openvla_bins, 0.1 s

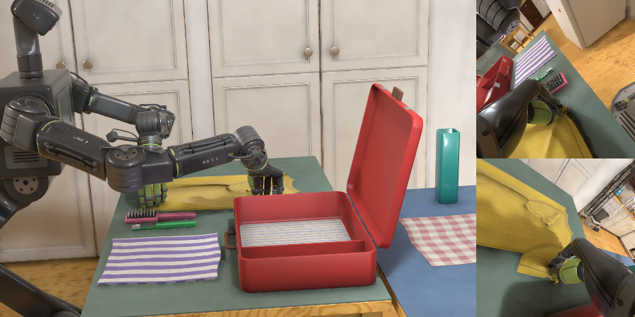R 60 119 1929, 5 96 29, 40 -28 87, 0, tips 16 39 125, 22 51 126, 8 50 126, -13 47 122, -28 49 109. L -242 121 1988, 5 96 28, -5 -28 96, 0, tips 15 -40 125, 22 -52 126, 5 -51 125, -12 -47 122, -28 -49 109. Base. Camera 672, -5 -96 -28

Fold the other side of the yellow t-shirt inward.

128 123 128 128 126 127 0 128 128 128 128 128 128 128 128 128 128 128 128 128 128 128 128 127 129 128 128 128 0 128 128 128 128 128 128 128 128 128 128 128 128 128 128 128 128 128 128
